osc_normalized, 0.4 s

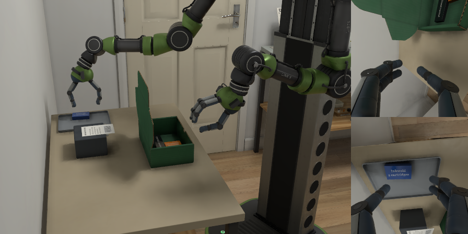R 568 -562 75, 5 20 -98, -92 39 3, 81, tips 0 -50 145, 12 49 147, -12 49 147. L 501 73 203, 75 -33 -58, -52 24 -82, 30, tips 0 24 145, 12 -23 146, -12 -23 146. Base. Camera 1262 920 754, -56 -71 -42, -79 62 0

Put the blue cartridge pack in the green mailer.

[0.049, -0.037, -0.021, 0.012, 0.006, -0.051, -0.30, 0.000, 0.000, 0.000, 0.000, 0.000, 0.000, 0.000, 0.000, 0.000, 0.000, 0.000, 0.000, 0.000, 0.000, 0.000, 0.52, 0.000, 0.000, 0.000, 0.000, 0.000, 0.000, 0.000, 0.000, 0.000, 0.000, 0.000, 0.000]
